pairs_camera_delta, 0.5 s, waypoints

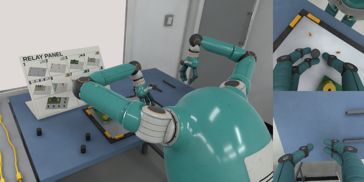R 301 -65 1283, -9 89 46, -57 -42 71, 24, tips 0 -21 145, 12 20 146, -12 20 146. L 65 102 1122, 33 92 22, -41 34 -85, 15, tips 0 18 144, 12 -26 147, -12 -4 140. Base. Camera 623, 8 -89 -46

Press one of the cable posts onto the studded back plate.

R: position x=+0 y=+0 z=+1 grip=-1 thumb thumb_x=+0 thumb_y=+0 thumb_z=+0 index index_x=+0 index_y=+0 index_z=+0 middle middle_x=+0 middle_y=+0 middle_z=+0 | L: position x=+0 y=+1 z=+1 rotation rx=+0.0 ry=-0.5 rz=-0.1 grip=+28 thumb thumb_x=+0 thumb_y=+8 thumb_z=+1 index index_x=+0 index_y=+0 index_z=+0 middle middle_x=+0 middle_y=-38 middle_z=+7 | base forward=-1 left=-1 turn_left=+0.0
